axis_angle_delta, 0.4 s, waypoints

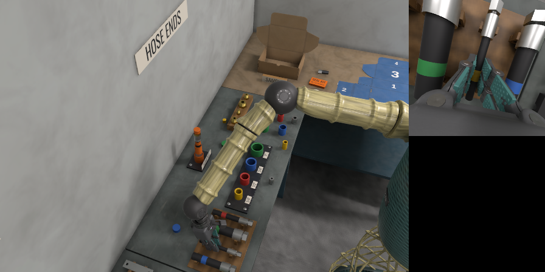R 756 143 33, -26 4 -96, 14 99 0, 14. Base. Camera 555 838 1388, 20 -66 -72, -97 -25 -4

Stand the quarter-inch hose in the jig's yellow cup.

position: 0.2 -0.3 10.3; rotation: 0.46 -0.67 0.59 26.3; gripper: 0.0
